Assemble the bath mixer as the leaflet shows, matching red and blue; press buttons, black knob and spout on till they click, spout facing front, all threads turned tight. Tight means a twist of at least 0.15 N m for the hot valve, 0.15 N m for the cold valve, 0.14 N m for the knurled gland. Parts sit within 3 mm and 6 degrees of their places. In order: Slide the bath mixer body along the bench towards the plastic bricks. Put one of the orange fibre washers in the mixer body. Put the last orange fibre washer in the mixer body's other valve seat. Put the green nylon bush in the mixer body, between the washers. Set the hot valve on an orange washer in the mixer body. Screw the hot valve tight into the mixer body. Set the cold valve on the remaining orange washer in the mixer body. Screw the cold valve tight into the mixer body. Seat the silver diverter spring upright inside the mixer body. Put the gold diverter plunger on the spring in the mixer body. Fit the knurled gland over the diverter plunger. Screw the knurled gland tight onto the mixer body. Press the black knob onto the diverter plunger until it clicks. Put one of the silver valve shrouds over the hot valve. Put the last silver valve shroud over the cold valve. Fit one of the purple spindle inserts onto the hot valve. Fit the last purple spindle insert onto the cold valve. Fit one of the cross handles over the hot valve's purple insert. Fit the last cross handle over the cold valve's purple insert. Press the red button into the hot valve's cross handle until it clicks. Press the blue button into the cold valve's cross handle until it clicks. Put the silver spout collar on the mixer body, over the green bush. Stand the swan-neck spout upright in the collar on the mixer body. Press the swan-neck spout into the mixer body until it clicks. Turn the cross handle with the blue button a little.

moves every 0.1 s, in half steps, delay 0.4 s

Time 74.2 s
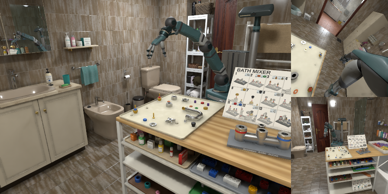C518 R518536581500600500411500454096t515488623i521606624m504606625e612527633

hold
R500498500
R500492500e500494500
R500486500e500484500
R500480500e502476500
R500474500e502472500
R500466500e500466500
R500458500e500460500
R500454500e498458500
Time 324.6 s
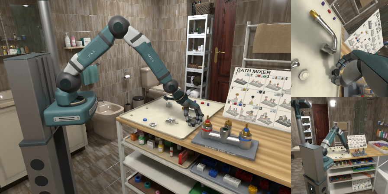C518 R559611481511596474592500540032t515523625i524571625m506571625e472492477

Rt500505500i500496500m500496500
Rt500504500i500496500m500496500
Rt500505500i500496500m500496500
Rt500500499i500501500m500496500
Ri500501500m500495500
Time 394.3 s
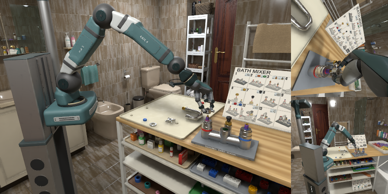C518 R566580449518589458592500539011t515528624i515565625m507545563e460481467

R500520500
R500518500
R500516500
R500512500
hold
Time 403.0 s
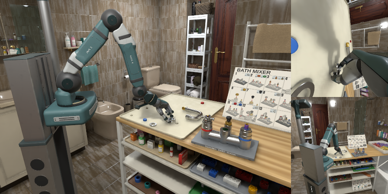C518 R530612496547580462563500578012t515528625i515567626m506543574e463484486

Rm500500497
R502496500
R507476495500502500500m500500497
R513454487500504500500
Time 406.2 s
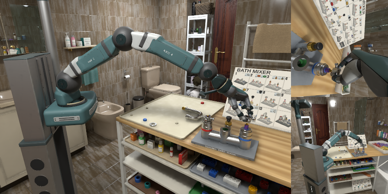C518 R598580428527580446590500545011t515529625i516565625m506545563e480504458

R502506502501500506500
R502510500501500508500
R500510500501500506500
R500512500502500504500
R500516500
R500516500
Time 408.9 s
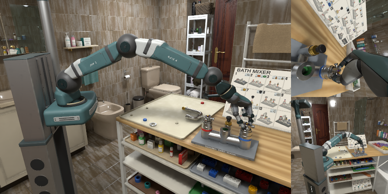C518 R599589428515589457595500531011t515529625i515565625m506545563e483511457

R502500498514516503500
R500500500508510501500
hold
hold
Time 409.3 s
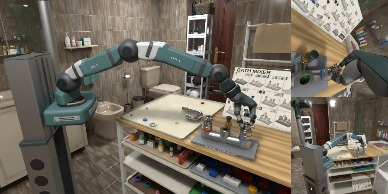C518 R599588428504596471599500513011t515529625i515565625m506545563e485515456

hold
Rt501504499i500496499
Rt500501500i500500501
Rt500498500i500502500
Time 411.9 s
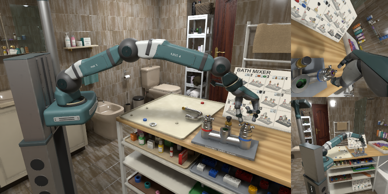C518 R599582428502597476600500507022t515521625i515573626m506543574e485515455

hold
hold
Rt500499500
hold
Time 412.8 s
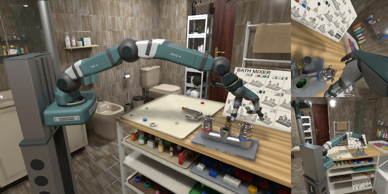C518 R599582428502597476600500507072t515488623i515606623m506543574e485515455

R493516610512500499500t500511486i501489487
R493516612514500499500t500510484i501490491
R493516614514500499500t501511488i500498498
R495516614514500499500t500505497i500499499
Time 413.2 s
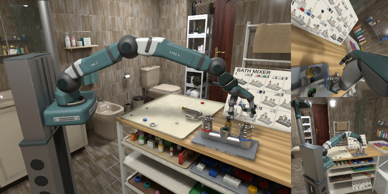C518 R599584440503598480600498507044t516504623i515585619m506543574e484512459

R495518614514500499500t499501500i500497499m500500498
R493518614514500499500t500504499i500497500m500501500
R493516614514500499500t500501498i500499500m500500499
R493516614514500499500t501502499i500499501m500500501
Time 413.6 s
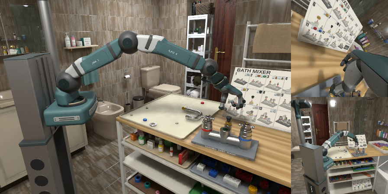C518 R597588463504599489600497507026t516517607i516574608m506543574e483508467

R493518614514500501500t500500499i500499500
R495518614514498501500t500502499i500496499m500500498
R495516616512498501500t500501500i500499500m500500501
R493516616514500501500t500503500i500498500m500500499
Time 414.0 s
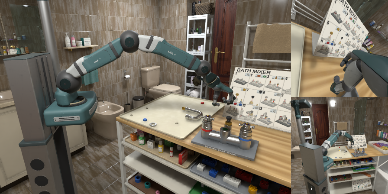C518 R596591486504600499600496506022t516520607i517572607m506544574e483507476

R493516614514500501500t501501501i500502501m500500501
R493518612514500503500
R493516614514500503500i500502500
R493516614514500503500
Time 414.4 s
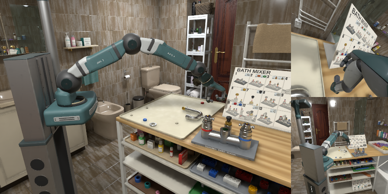C518 R595595510503600508600496507019t516522606i517569607m506544574e484510485

R493516614514500503500
R493518612514500503500
R492532602512500503500
R493548588510500503500
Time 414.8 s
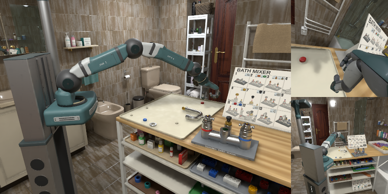C518 R594598533501598517600498506019t517523607i517571608m506544574e485516494

R496552558
R497546526504500500500
R499528506
hold
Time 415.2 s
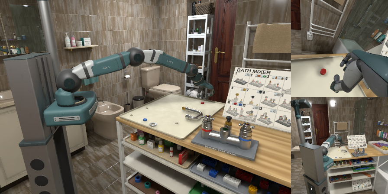C518 R593604555498597525600500506019t517523607i517571608m506544574e486527504

hold
hold
hold
R499510512
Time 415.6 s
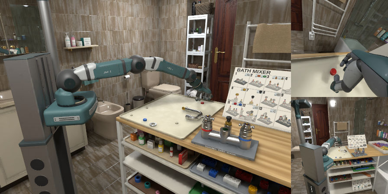C518 R593611561498596528600500506019t517523607i517571608m506544574e487538507

R500520522500498500500
R500530520
R501528508
R500518502
hold
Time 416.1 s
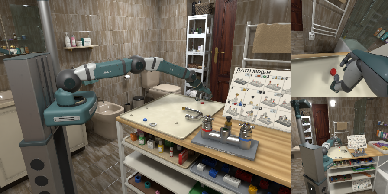C518 R593612562498596528600500506019t517523607i517571608m506544574e487539508

hold
hold
Rt500505499i500495500
hold
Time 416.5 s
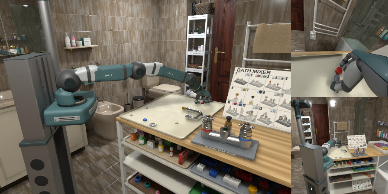C518 R593617564498596528600501507019t517523607i517571608m506544574e487546509

Ri500495500
Rt500502500i500495500
Ri500495500
Rt500502500i500495500
Rt501503500i501495500
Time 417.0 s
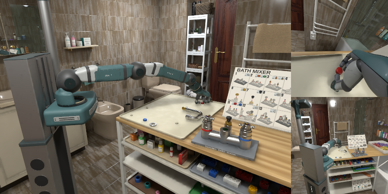C518 R593617564498596528600500507015t517526606i517568608m506544574e487546509

Rt500500499i500499499
Rt500503499i501496498m500500498
Rt500506497i501494496m500500497
Rt500508497i501493496m500500497
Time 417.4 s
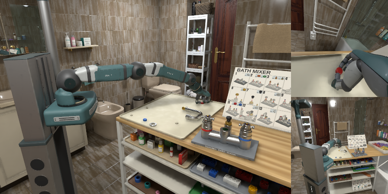C518 R593617564498596528600500507010t517528606i518563608m506544574e487546509

Rt501508497i502491496m500500497
Rm500500497
Rm500500497
Rm500500497
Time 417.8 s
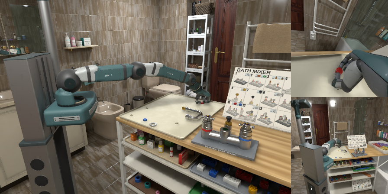C518 R593617564498596528600500507008t517529606i518562608m506544572e487546509

hold
R500492500m500500497
R498482498
R497470486m500500497
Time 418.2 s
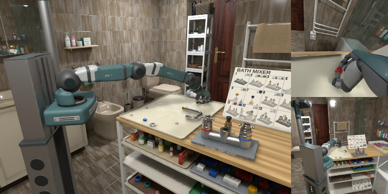C518 R593617564498596528600500507007t518530606i519562608m506544569e487546509

R493462465500504500500
R486462434500508500500
R479466407500510500500m500501499
R476470395500512500500
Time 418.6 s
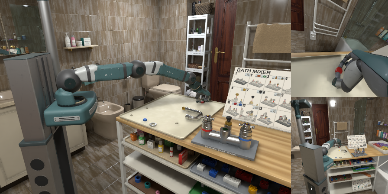C518 R592615564498596528600500507007t518531607i519562608m506544565e487544509

R477472391500514500500
R476472393500514502500
R476472393500514502500
R479472391500514502500
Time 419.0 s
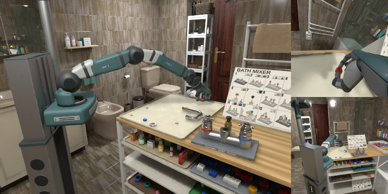C518 R589608549500596528600500501007t518531607i519562608m506544563e485525504

R479472391500516502500
R479472391500516502500
R477472391498516502500
R479472391498516502500
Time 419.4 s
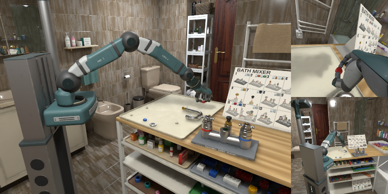C518 R584602528503596528600499490008t518531607i519562608m506545563e481508494

R479472391500516502500
R479472391500518500500
R477472391500518500500
R477472389500518502500
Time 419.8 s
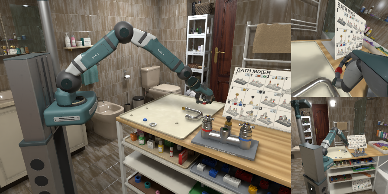C518 R579596506506596528598500479008t518531607i519562608m506545563e476497484

R477472389498518502500
R477472389498518500500
R479472391500518500500
R478474393500518502500
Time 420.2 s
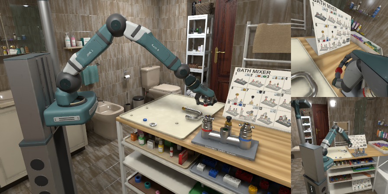C518 R574590484510596527594500466008t518531607i519562608m506545563e470490476

R480480402500518502500
R485496430500512500500
R492514461500506500500
R496516483
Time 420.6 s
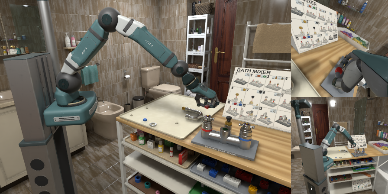C518 R570584462513596525589500454008t518531607i519562608m506545563e465485468

hold
hold
R500498498500500500500
hold
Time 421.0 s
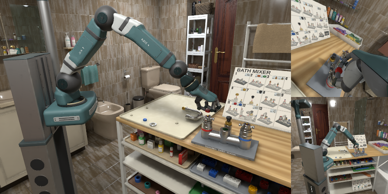C518 R567585450514596524585500447008t518531607i519562608m506545563e462483463

hold
hold
R500504500498498502500
R502508498498496504500
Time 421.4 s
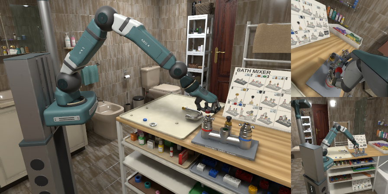C518 R567585449514596524585500447008t518531607i519562608m506545563e463484463

R504510498498496504500
R502512498498496504500
R500514500
R500512500
R500508500
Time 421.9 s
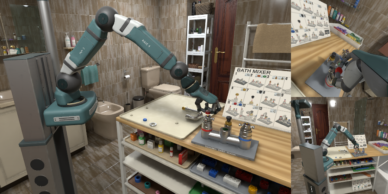C518 R567586449512597523586501449008t518531607i519562608m506545563e463484463

hold
hold
R498504498
R496504498
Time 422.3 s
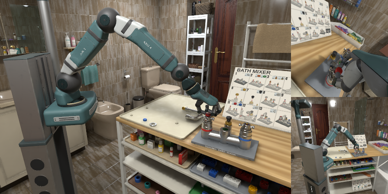C518 R567588449511597522587502450008t518531606i519562608m506545563e465486463

R498504496
R500502496
R500500496
hold
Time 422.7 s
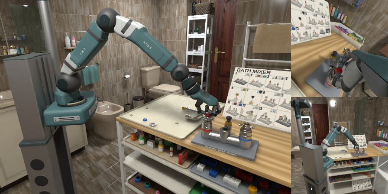C518 R567588449511597522587502450008t518530607i519562608m506545563e465486463

hold
R500504498
R500508500
R500512500
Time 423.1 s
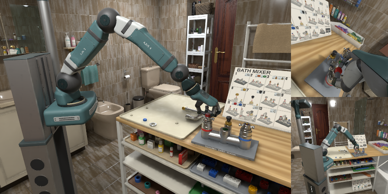C518 R567589449511597522587502450008t519530607i519562608m506545563e465486462

R500516500500500500500
hold
hold
R500502498
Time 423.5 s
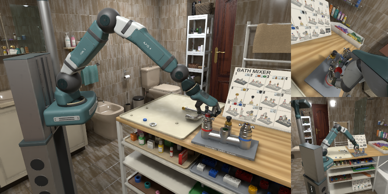C518 R567589449511597522587501450008t519530607i519562608m506545563e465486462

R500494498
R500492498
hold
hold
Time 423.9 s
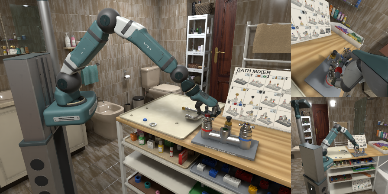C518 R567589449512597522587501450008t519530606i519562608m506545563e465486462

hold
Rt500504498i500495498
Rt500500499i500499500
Rt500498500i500502500
Rt500495500i500504499
Rt499492501i499509499m500499503
Rt499495500i499507499m500499506
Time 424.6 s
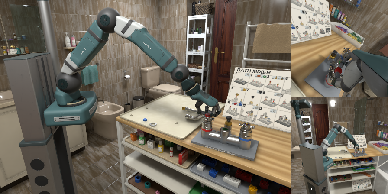C518 R567589449511597522587502450008t519530607i519562608m506545563e465486462

Rt499498499i499504500
Rt499501499m500500506
Rm500500506
hold
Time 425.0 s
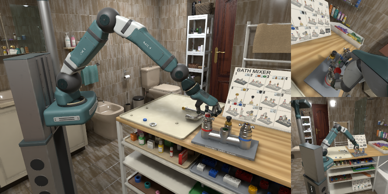C518 R567588448511597522587501450015t519525607i519566608m506544563e465485462

hold
Rm500500501
R500492500
R500482500
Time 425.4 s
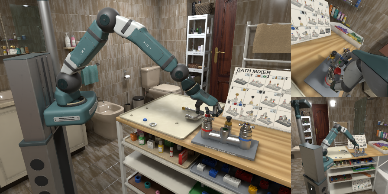C518 R567588448511597522587501450018t517524607i518570608m506543571e465485462

R500470500
R500462500
R500468500
R500484500
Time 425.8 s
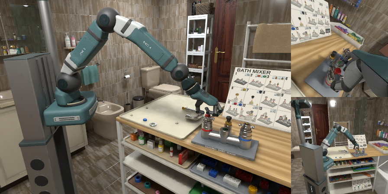C518 R567587448511597522587501450018t517524606i518570608m506543574e464485462

hold
hold
hold
hold
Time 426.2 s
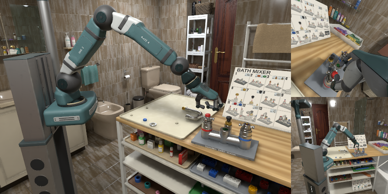C518 R567581448511597522587501450018t517524606i518570608m506543574e462483463

hold
R502502500e506492499
Re512486497
Re514480497
Re514480497
Re516476498
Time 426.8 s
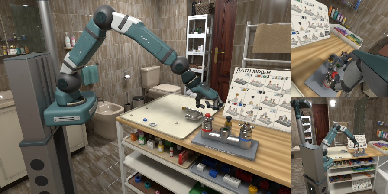C518 R567581448511597522587501450018t517524606i518570608m506543574e461483463

Re519476496
Re519476496
Re519476496
Re519476496
